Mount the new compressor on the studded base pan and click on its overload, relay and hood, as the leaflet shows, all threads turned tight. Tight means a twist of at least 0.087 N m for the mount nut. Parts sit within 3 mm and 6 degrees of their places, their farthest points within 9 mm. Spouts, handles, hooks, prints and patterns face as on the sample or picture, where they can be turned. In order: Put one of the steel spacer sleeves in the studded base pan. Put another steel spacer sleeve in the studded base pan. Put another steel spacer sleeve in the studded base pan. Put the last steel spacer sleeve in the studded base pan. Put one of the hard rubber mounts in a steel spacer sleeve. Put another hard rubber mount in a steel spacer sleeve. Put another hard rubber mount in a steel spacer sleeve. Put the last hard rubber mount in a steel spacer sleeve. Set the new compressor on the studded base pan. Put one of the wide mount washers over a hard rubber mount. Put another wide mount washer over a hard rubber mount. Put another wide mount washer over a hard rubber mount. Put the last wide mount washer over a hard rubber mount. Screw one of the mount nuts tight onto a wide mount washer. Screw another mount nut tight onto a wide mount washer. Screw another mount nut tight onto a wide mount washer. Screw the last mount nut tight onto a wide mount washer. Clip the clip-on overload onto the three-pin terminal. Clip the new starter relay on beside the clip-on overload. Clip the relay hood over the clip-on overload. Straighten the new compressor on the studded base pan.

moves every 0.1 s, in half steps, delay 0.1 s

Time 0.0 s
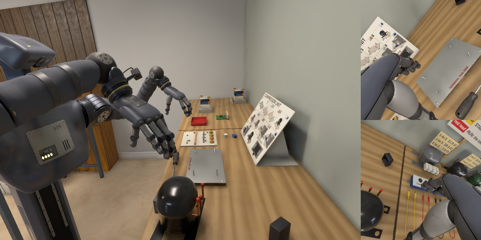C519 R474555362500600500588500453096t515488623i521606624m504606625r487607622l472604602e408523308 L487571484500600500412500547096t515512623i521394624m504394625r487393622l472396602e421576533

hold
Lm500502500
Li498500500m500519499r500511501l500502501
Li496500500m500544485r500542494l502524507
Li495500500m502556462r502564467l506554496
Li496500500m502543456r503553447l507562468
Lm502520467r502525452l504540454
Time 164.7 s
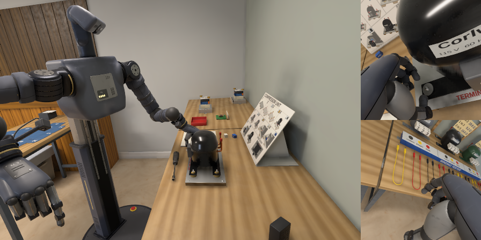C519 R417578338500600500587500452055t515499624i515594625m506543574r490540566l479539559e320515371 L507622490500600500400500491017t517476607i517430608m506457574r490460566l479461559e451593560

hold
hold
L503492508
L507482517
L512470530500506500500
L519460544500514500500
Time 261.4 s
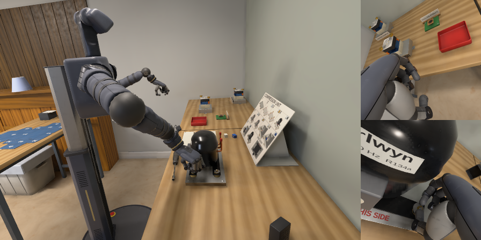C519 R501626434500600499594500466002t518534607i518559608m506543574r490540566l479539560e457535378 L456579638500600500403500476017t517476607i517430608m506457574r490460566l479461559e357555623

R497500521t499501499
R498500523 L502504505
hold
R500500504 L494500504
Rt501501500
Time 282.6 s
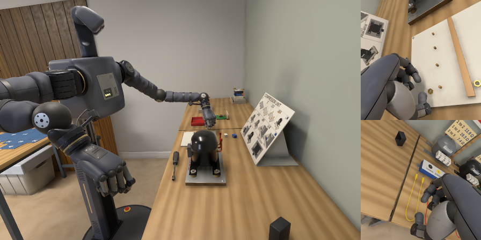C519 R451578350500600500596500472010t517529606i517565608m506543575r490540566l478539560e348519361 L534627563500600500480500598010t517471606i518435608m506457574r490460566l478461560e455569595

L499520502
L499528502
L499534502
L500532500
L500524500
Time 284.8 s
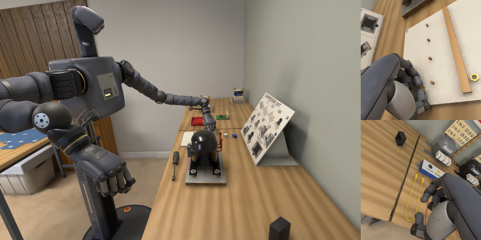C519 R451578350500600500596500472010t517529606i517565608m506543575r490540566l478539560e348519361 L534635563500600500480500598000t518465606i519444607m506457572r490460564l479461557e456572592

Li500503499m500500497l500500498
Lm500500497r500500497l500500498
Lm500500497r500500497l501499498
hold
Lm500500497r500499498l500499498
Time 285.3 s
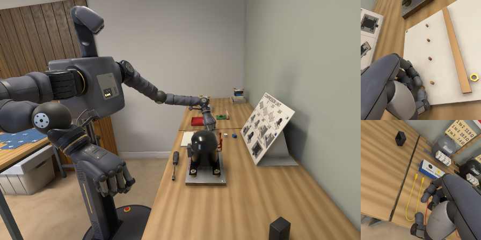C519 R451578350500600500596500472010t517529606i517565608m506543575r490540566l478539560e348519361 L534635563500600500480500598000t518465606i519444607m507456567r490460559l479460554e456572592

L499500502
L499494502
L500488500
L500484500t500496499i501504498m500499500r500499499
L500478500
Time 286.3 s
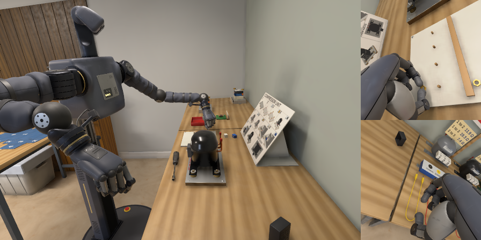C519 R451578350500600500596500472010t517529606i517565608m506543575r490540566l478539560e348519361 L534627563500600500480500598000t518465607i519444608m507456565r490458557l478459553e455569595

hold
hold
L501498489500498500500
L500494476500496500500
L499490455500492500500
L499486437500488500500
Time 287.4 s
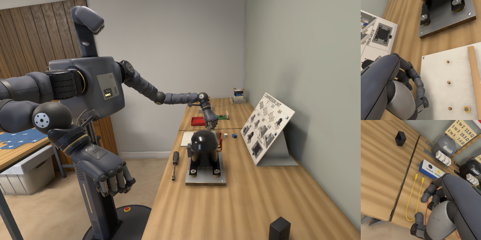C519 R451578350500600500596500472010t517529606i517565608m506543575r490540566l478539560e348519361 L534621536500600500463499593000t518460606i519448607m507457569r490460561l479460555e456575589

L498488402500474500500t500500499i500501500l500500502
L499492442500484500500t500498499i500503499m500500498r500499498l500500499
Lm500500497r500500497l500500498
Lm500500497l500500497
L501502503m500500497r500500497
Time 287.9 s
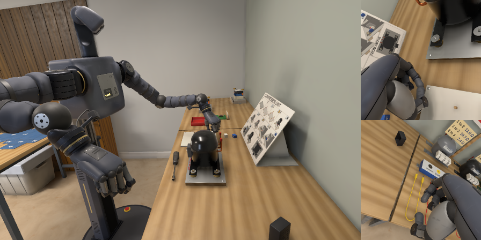C519 R451578350500600500596500472010t517529606i517565608m506543575r490540566l478539560e348519361 L534619519500600500450500586000t517460606i519449608m507457572r490460564l479461558e457578583

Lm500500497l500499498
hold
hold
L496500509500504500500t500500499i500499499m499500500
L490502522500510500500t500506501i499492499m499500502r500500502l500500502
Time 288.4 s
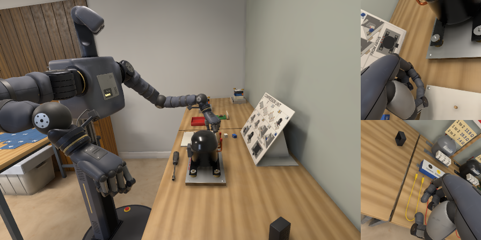C519 R451578350500600500596500472010t517529606i517565608m506543575r490540566l478539560e348519361 L534619519500600500450500587000t517460607i519449608m507457569r490460562l479460556e457577583

L480504542500518500500t500510500i498488500r500501503
L473508556500524500500t500510500i498489500m500500502
L471510561500532500500t500506500m500500502r500500502l500500502
L472512560500536500500i500497500m500500502r500500502
L472512558500536500500i500499500m500500502
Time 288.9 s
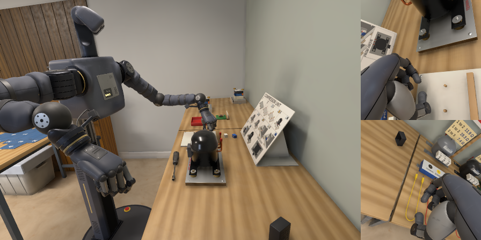C519 R451578350500600500596500472010t517529606i517565608m506543575r490540566l478539560e348519361 L528621532500600500470500595009t517470607i518436608m506457572r490460565l478460558e453574592

L472514558499536502500m500500502r500500501l501501501
L472520560499534502500
L472522560500530500500
L477518549500522500500
L484512532500514500500
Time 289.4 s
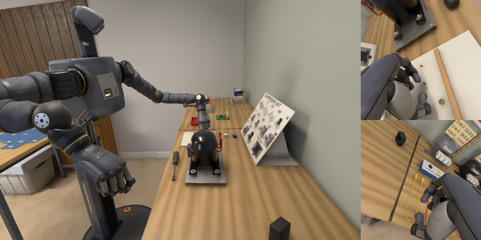C519 R451578350500600500596500472010t517529606i517565608m506543575r490540566l478539560e348519361 L520626547500600500499500600010t517471607i518435608m506457574r490460566l479461560e450571598

L493506514502508501500
hold
hold
hold
L499508502500494500500
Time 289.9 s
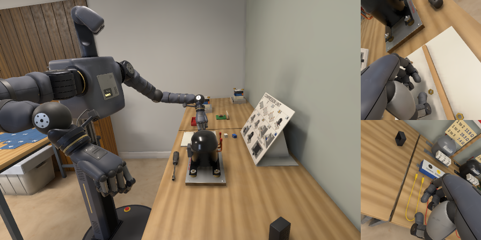C519 R451578350500600500596500472010t517529606i517565608m506543575r490540566l478539560e348519361 L519627550500600500504500600010t517471607i518435608m506457574r490460566l479461560e450570598

L498520504500488500500
L499530502500488500500
L499534502500492500500
L500532500
L500526500
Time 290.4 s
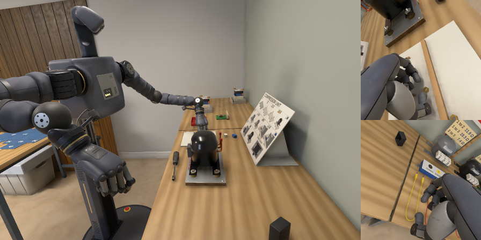C519 R451578350500600500596500472010t517529606i517565608m506543575r490540566l478539560e348519361 L519633551500600500496500600010t517471607i518435608m506457574r490460566l479461559e448573597

hold
L500504500
hold
hold
Lt500495500i500504501
hold
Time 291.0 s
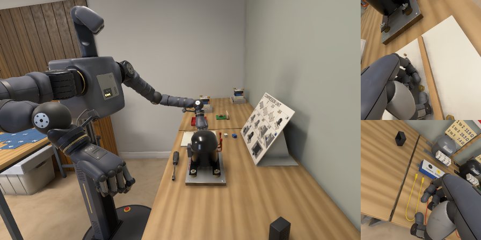C519 R451578350500600500596500472010t517529606i517565608m506543575r490540566l478539560e348519361 L519635550500600500496500600010t518471607i518435607m506457574r490460566l479461560e448573597

Li500505501
Li501505500
Lt500499500i501505500
Lt500499500i501505500
Lt500498500i500504501
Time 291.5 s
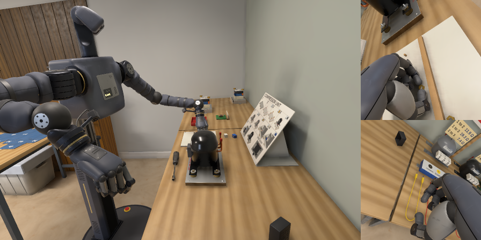C519 R451578350500600500596500472010t517529606i517565608m506543575r490540566l478539560e348519361 L519635550500600500496500600001t518465606i519442607m506457574r490460566l479461560e448573596

Lt500502500i499500500
Lt500499499i500501499m500500499r500499499l500500499
Lt500498498i500502498m500500497r500500497l500500497
Lt501496498i501503499
L499502502m500500497r500500497
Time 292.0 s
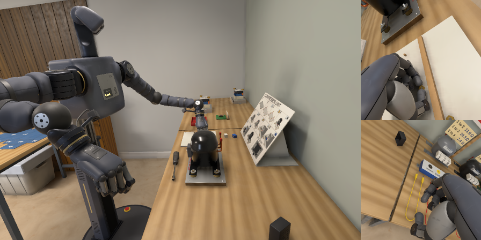C519 R451578350500600500596500472010t517529606i517565608m506543575r490540566l478539560e348519361 L519635550500600500496500600000t517465606i519443607m506457572r491460564l479461558e448573596

Lm500500497r500500497l501499497
Lt500497499i500503499m500500497
Lm500500497r500500497
Lm500500497l500500498
hold
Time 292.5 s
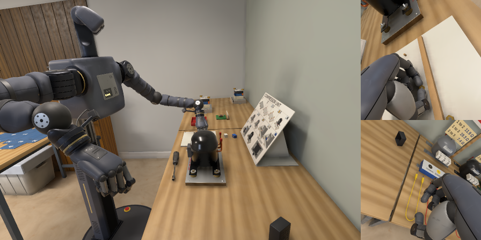C519 R451578350500600500596500472010t517529606i517565608m506543575r490540566l478539560e348519361 L519635550500600500496500600000t518465606i519444607m506457568r491460560l479460554e448573597

Lm500499498r499499498l500499499
L499500502
L499494502
L502486501
L502482501i501504499m500500499r500499499l500500499
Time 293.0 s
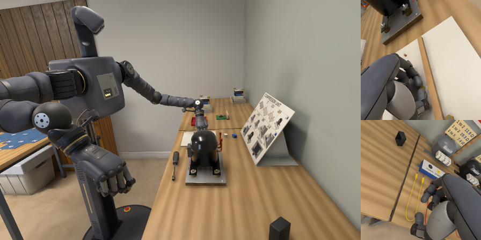C519 R451578350500600500596500472010t517529606i517565608m506543575r490540566l478539560e348519361 L519634550500600500496500600000t518464606i519444607m506456565r490459558l479459553e448573597

L500478500
L498474499
L500472500
L500474500
L500482500
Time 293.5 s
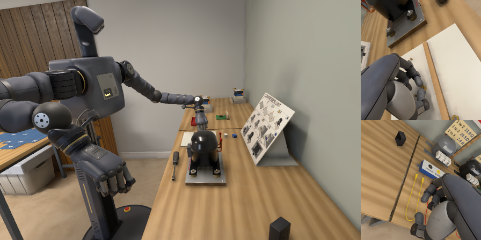C519 R451578350500600500596500472010t517529606i517565608m506543575r490540566l478539560e348519361 L519628550500600500496500600000t518465606i519444608m506456564r490459557l478459552e448571599

L500492500
hold
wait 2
L503498490500496500500
L506494478500492500500
L509490462500490500500
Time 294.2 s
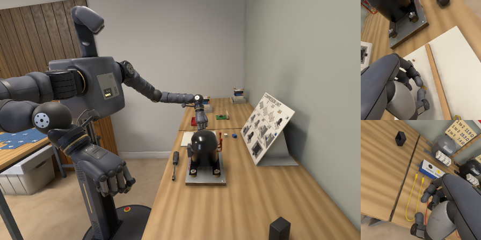C519 R451578350500600500596500472010t517529606i517565608m506543575r490540566l478539560e348519361 L519626549500600500495500600000t518465606i519444608m506456564r490459557l478459552e448571599

L512486448500486500500
L515482427500482500500
L519482414500476500500
L522482408501472498500
L519482409499470497500
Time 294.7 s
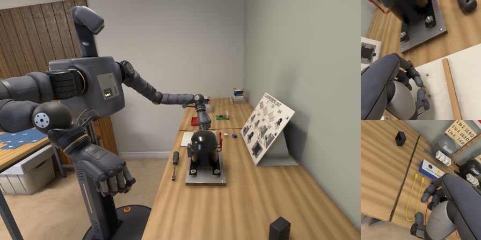C519 R451578350500600500596500472010t517529606i517565608m506543575r490540566l478539560e348519361 L523622532499600500478500598000t518465606i519444608m506456564r490459557l478459552e452575591

L519484414498466499500t500496499i500504497r500499500
L517488417500464500500
L518492416500466500500
L519492414500468500500
L521494410500470500500
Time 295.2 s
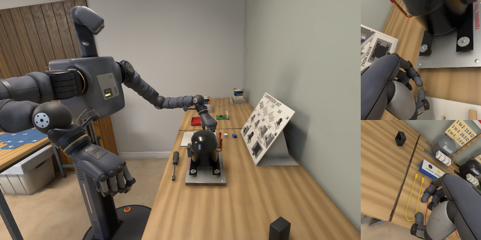C519 R451578350500600500596500472010t517529606i517565608m506543575r490540566l478539560e348519361 L528619509500600500450500586000t517465607i519445607m506456564r490458558l479459552e458581578

L522496408500472500500
L516498419498478499500
L513500435499484497500
L510500456501488498500
L507500472500492500500
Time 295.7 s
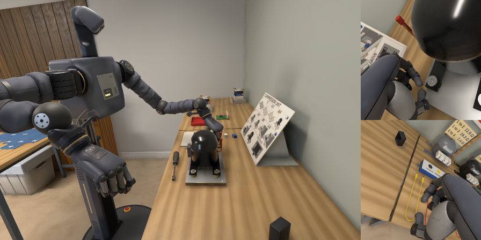C519 R451578350500600500596500472010t517529606i517565608m506543575r490540566l478539560e348519361 L533619488500600500433500574000t517465607i519445607m506456564r490458558l479459552e462584561

L502500486500496500500
hold
hold
hold
L501508503
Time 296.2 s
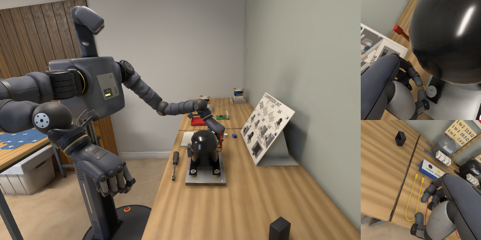C519 R451578350500600500596500472010t517529606i517565608m506543575r490540566l478539560e348519361 L534618485500600500431500572000t517465607i519445607m506456564r490458558l479459552e463584559

L501518503
L499522502
L500520500
L500512500
hold
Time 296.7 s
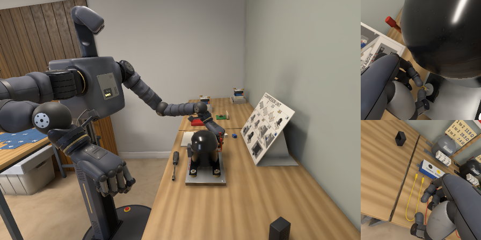C519 R451578350500600500596500472010t517529606i517565608m506543575r490540566l478539560e348519361 L534623486500600500431500572000t517465607i519445607m506456564r490458558l479459552e462585559

Lt501495497i501503499
hold
hold
L502502501
L502506501
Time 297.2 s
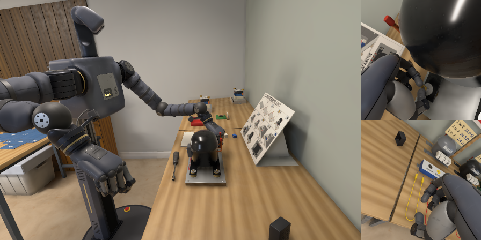C519 R451578350500600500596500472010t517529606i517565608m506543575r490540566l478539560e348519361 L534623486500600500431500572000t518465606i519444608m506456564r490458558l479459552e462585559

L500506500
L498506499
L500504500
hold
hold
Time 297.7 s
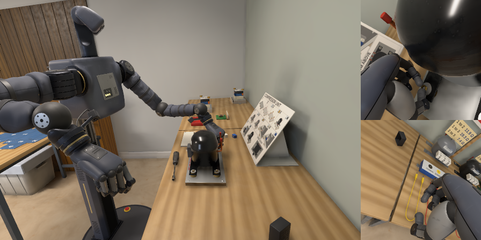C519 R451578350500600500596500472010t517529606i517565608m506543575r490540566l478539560e348519361 L534624486500600500431500573000t518464606i519444608m506456564r490458558l479459552e461585559

hold
L498502499t500498499i500502499
L498506499t500500501i500501500
L496508500t500502500i500498500
L496510500
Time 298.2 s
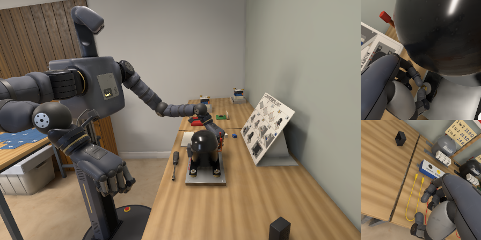C519 R451578350500600500596500472010t517529606i517565608m506543575r490540566l478539560e348519361 L534625486500600500431500572000t518465607i519444608m506456564r490458558l479459552e461585559

hold
hold
hold
L502500519
L503500530
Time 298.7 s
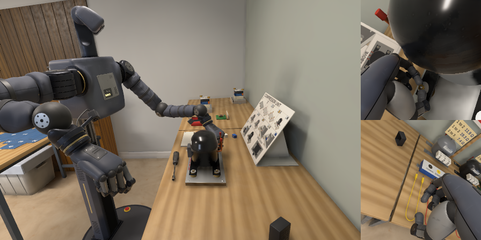C519 R451578350500600500596500472010t517529606i517565608m506543575r490540566l478539560e348519361 L534626486500600500431500573003t518466606i519441608m506456564r490458558l479459552e461585559

L485500508t500499500
L466500475
L479500457
L501502456i501507497
L534496494i500503498m500500501r500500501l500500501
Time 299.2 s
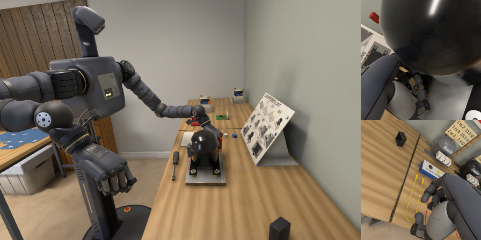C519 R451578350500600500596500472010t517529606i517565608m506543575r490540566l478539560e348519361 L532626483500600500431500572002t518465606i519442608m506456564r490458558l479459552e460586557

L544498528i500499500m500501505r500502503l500501504
L523502549
L496506549m500500504r500501503l501501502
R506498505 L477506525m500500502l501500501
L469504494500498500500t490505502
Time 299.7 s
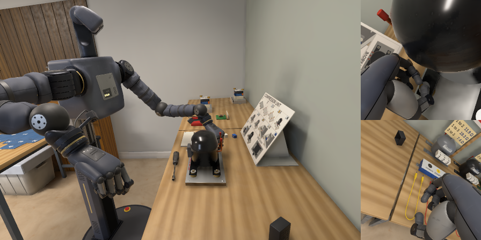C519 R450578350500600500596500472010t517529606i517565608m506543575r490540566l478539560e348519361 L533625488501600500431500572002t520464606i519439609m506456569r490459561l479460556e460586561

R503498504 L480504464t497501500r500500501
R495500497 L505506462t499500500i500505498
L535498492r500500501l500500501
L542500529m500500502r500500502l500500502
L523500549
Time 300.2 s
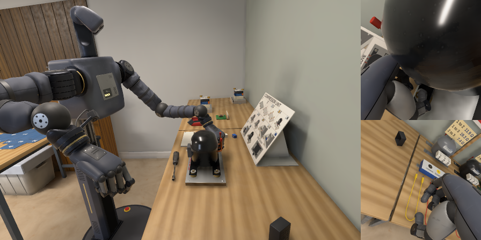C519 R450578350500600500596500472010t517529606i517565608m506543575r490540566l478539560e348519361 L534626483499600500431500573004t524468607i518441608m506457570r490459563l479460557e462585557

L499502548t494497499l500501501
L471506510t495496499r500500501
L458502471t499499500m500500502r500500501l500501501
L479498455r500500502
R495502496 L500500453
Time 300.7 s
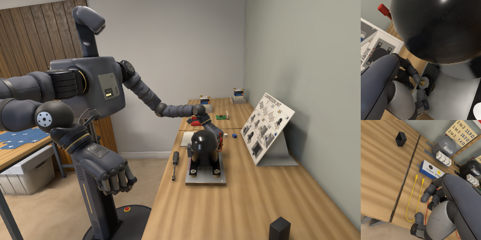C519 R451578350499600500596501472010t517529606i517565608m506543575r490540566l478539560e348519361 L531626484499600500431500572002t517465606i518439608m506457573r490460565l478461559e459587559

L535498497l500500501
L543500531m500499501
L523502549
L496506549t494501500
R506498505 L476508526t492504501
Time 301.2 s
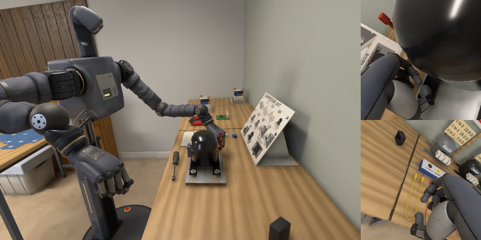C519 R450578349500600500596500472010t517529606i517565608m506543575r490540566l478539560e348519361 L533625486500600499431500573000t526461605i518441608m506456574r490460566l478461559e461585559

L470506497t491506502
L481506466t496501500
L507504466t499500500
R495502496 L535498492t500499500i500503499
R499500497 L541498526i500501500
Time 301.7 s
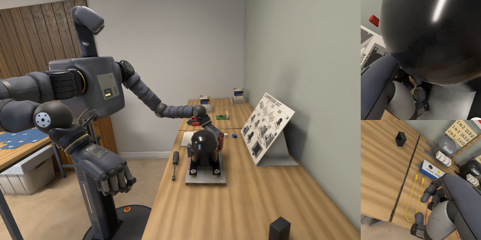C519 R451578350500600500596500472010t517529606i517565608m506543575r490540566l478539560e348519361 L533626482499600500431500572004t519468607i518441608m506456574r490460566l478461559e461585556

L522500546
L497502547t494495498i500499500
L468506507
L458500471
L479498455t500500501
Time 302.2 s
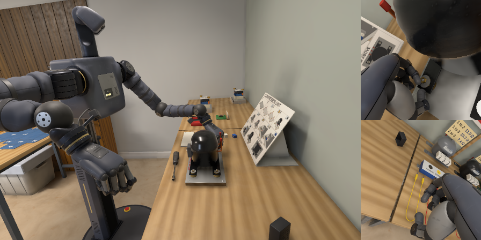C519 R451578351499600500596501472010t517529606i517565608m506543575r490540566l478539560e348519361 L532626487500600500430501572004t517465606i517436609m506456574r490460566l478461559e459586561

L503502457t500501501i501505499
L537498498i500503499
L543500531i500501500
L523502549
L496506549t494499500
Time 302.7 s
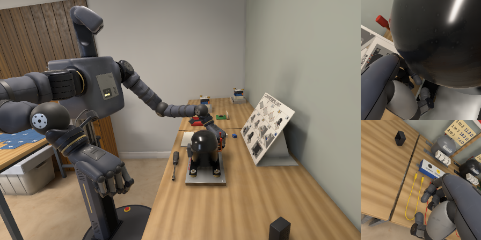C519 R450578349500600500596500472010t517529606i517565608m506543575r490540566l478539560e348519361 L535625484500600499431500573001t527464606i518441608m506456574r490460566l478461559e462585558

R506500505 L477508525
L468504489t492501500
L481502462t497501500
R494502495 L498502457t499500500i501505498
L514498489t501500500i501504499
